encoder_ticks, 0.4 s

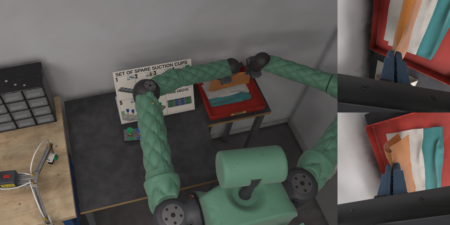R joints 99 62 -109 102 -108 59 -44, 862 -426 1019, 43 0 -90, -90 0 -43, 2. L joints 96 0 -106 78 72 -71 -6, 863 -260 1017, 44 1 -90, -90 1 -44, 2. Torso joints 736. Base. Camera -329 409 2602, 54 -18 -82, -26 -96 4
3171,2749,811,3206,823,2720,1552,2,3141,2048,841,2940,2869,1238,1980,2,736,0,0,2048

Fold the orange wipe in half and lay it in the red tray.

3151,2724,802,3162,791,2667,1565,2,3122,2031,826,2889,2829,1267,1974,2,737,0,0,2048
